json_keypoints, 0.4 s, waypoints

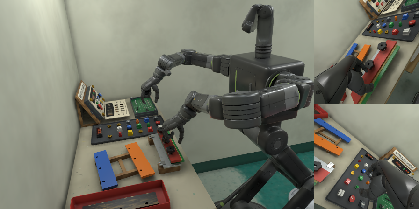R 447 -289 174, 0 0 -100, 100 -2 0, 30, tips 15 16 124, 15 78 125, 6 44 75, -10 40 66, -21 39 59. L 413 4 90, 0 0 -100, -89 45 0, 24, tips 15 -16 124, 15 -68 124, 6 -43 74, -10 -40 66, -21 -39 60. Base. Camera 654 869 637, -19 -90 -38, -97 23 -7
{"right": {"points": [447.2, -289.6, 293.8, 421.8, -288.9, 173.9, 471.9, -289.9, 173.8], "thumb": [15.1, 15.6, 124.0], "index": [15.2, 77.8, 125.1], "middle": [6.3, 43.6, 74.6], "ring": [-9.7, 40.2, 66.4], "little": [-21.1, 38.9, 59.5]}, "left": {"points": [413.1, 3.9, 210.0, 392.9, 13.6, 90.0, 432.3, -6.3, 89.9], "thumb": [15.0, -16.4, 124.2], "index": [15.5, -67.7, 124.3], "middle": [6.4, -43.4, 74.4], "ring": [-9.8, -39.9, 65.9], "little": [-21.1, -38.8, 59.7]}, "base": [0.0, 0.0, 0.000]}

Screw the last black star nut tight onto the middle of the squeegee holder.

{"right": {"points": [449.1, -292.6, 292.1, 423.4, -291.6, 172.3, 473.9, -292.6, 172.0], "thumb": [15.2, 15.2, 124.0], "index": [15.2, 78.0, 125.2], "middle": [6.3, 43.6, 74.7], "ring": [-9.5, 40.3, 66.0], "little": [-20.8, 38.9, 59.4]}, "left": {"points": [437.2, -30.7, 208.4, 413.9, -19.4, 88.6, 458.9, -42.1, 88.3], "thumb": [15.1, -16.3, 124.2], "index": [14.1, -80.7, 125.5], "middle": [6.3, -43.5, 74.2], "little": [-20.9, -38.7, 59.8]}, "base": [0.3, 0.1, -0.001]}
